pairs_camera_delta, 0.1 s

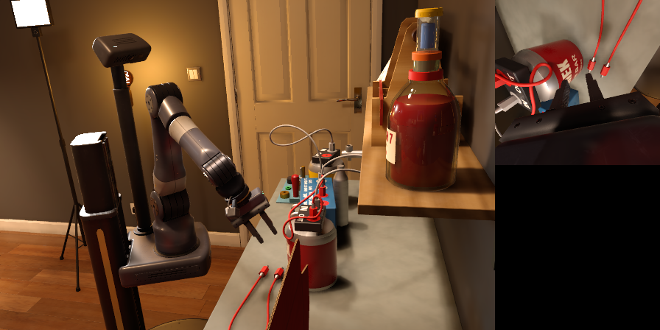R 51 187 1199, 55 78 31, -83 55 8, 33. Base. Camera 733, -8 -94 -34

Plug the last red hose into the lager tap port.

position x=-10 y=+22 z=+5 rotation rx=+13.6 ry=+4.5 rz=+8.1
